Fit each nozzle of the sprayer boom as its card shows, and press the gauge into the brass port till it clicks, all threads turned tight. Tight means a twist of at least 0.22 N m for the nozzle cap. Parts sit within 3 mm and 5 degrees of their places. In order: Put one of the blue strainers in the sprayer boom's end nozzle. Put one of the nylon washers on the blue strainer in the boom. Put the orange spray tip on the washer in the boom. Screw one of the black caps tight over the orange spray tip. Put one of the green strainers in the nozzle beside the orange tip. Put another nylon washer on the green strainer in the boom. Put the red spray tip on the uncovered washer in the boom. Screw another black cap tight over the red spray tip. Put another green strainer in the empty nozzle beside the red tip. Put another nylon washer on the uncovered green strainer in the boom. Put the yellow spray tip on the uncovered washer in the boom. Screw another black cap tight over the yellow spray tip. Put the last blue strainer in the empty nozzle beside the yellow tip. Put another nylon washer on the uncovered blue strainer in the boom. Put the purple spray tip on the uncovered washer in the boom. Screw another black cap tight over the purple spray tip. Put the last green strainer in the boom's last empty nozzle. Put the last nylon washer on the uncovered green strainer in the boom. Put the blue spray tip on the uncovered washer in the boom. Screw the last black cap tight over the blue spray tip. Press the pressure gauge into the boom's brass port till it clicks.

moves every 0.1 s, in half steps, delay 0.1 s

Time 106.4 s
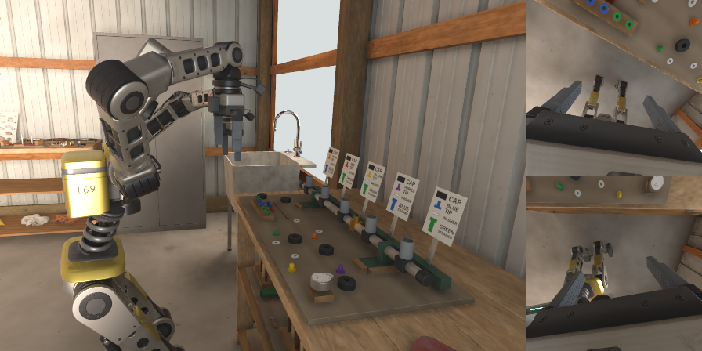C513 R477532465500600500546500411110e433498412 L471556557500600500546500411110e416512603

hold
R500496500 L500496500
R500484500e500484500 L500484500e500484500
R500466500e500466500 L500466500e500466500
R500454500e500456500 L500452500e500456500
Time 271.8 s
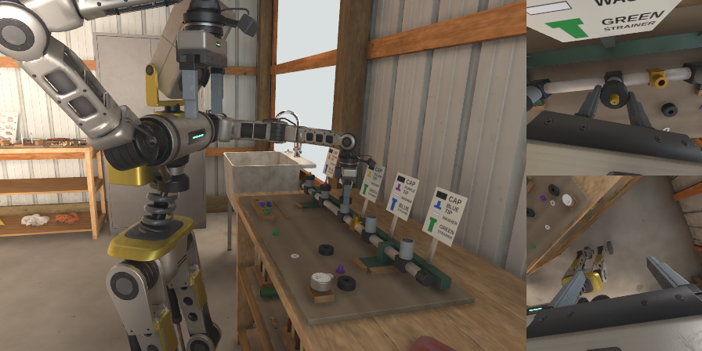C513 R474508404500600500480500402110e407474389 L575592549500600500470500405045e513535586

L503498500500608500500e500492500
L503498500500608500500
L502498499500608500500
L502498499498608501500
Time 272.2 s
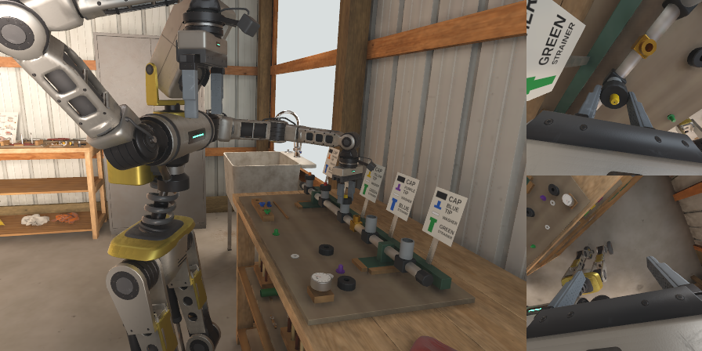C513 R474508404500600500480500402110e407474389 L575592549500600501411500455045e513534586

L502498499498608501500
L502498499500608500500e503496498
L502498499500608500500
L502498499500608500500
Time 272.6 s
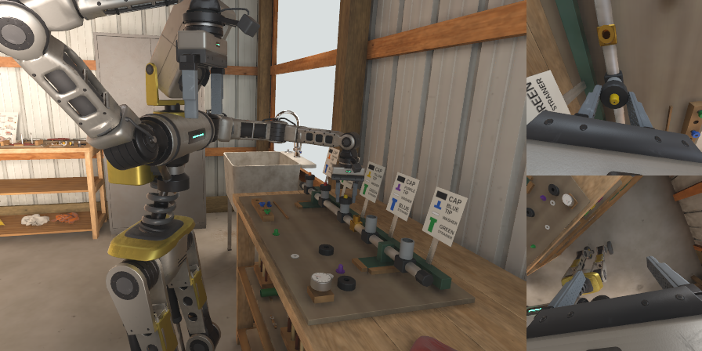C513 R474508404500600500480500402110e407474389 L575592549500600500405500532045e513534586

L500496500500608500500e503496498
L500496500500608500500
L500496500501608502500
L500496500501608502500
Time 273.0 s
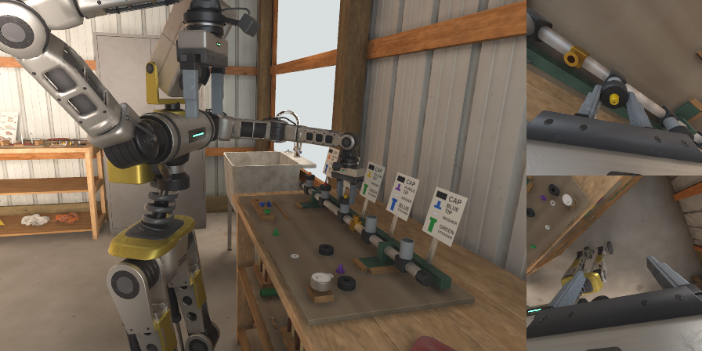C513 R475508404500600500480500402110e407473389 L575592549500600500457500590045e513534586

L500496500500608500500e503490500
L500496500500600500500
L500496500500564500500
hold
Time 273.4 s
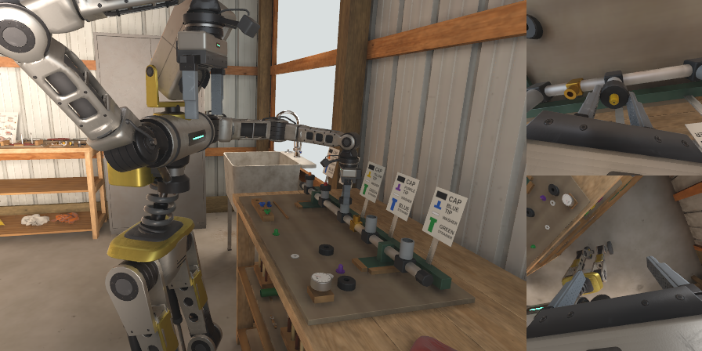C513 R475508404500600500480500402110e407475390 L575592548500600500529500596045e513533586

hold
hold
L500496500500454500512
L500496500500408500500
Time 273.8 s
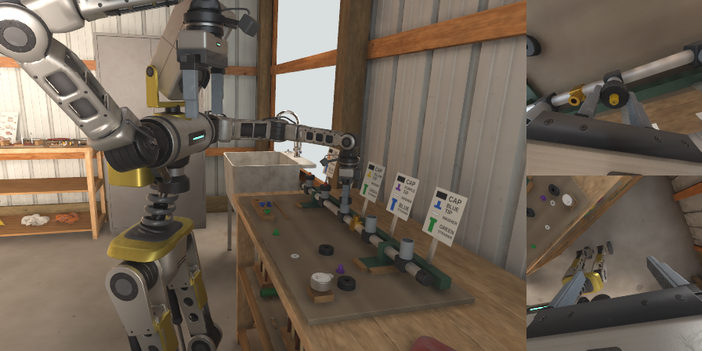C513 R475508404500600500480500402110e407474390 L575592548500600500530500595045e513533586

L498498501501390502500
L498502501501390502500e500496500
L500502500500390500500
L500500500500390500500
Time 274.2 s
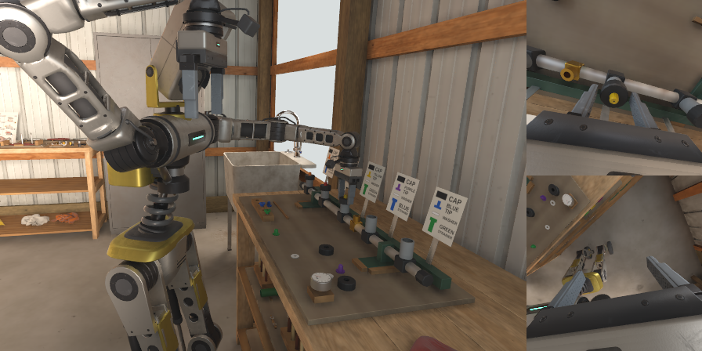C513 R474508404500600500480500402110e407475390 L575592549500600500452500588057e513533586

L500500500500390500500
L500502500500390500500
L500502500500390500500e498496501
L500500500500388500500
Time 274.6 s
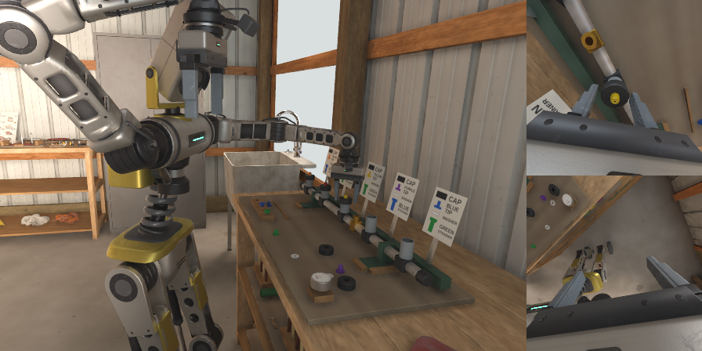C513 R474508404500600500480500402110e407475390 L575592549500600500403500525057e513533586

L500498500500388500500
L499500498498390501500
L500500500498390501500
L498500501500390500500e498500501
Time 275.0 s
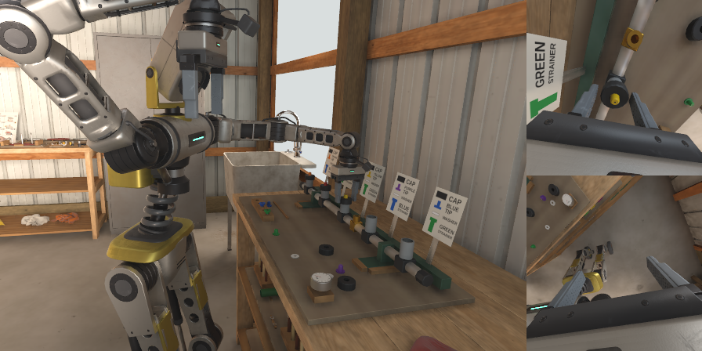C513 R474508404500600500480500402110e407475390 L575592548500600500415500447057e513534586

L500500500500390500500
L500500500500388500500
L500502500500388500500e503500498
L500500500500390500500
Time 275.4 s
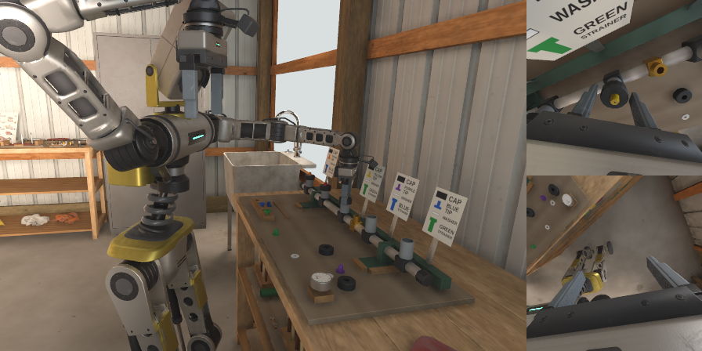C513 R474508404500600500480500402110e407474390 L575592549500600500482500402057e513534586

L500500500500390500500
L500500500500390500500
L500500500500390500500e502498499
L500500500500388500500
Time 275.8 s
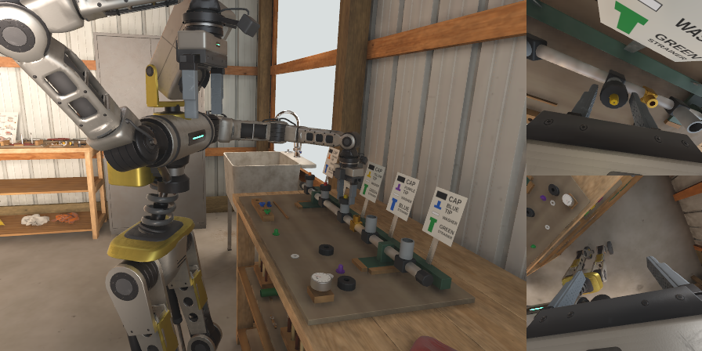C513 R474508404500600500480500402110e407474390 L575592549500600500559500419057e513534586

L500500500500388500500
L500500500500390500500e498502501
L500500500500390500500
L500498500500390500500
